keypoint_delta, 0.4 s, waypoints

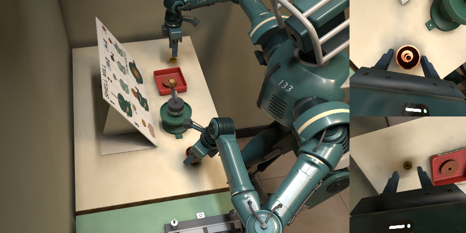R -2 1008 1302, -1 100 -1, 20 0 -98, 49. L 69 1047 800, -33 91 25, 61 0 79, 73. Base. Camera 1894, 0 73 68, 100 0 0

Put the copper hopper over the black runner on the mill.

R500500500 L500500500482500476518500524 B500500500
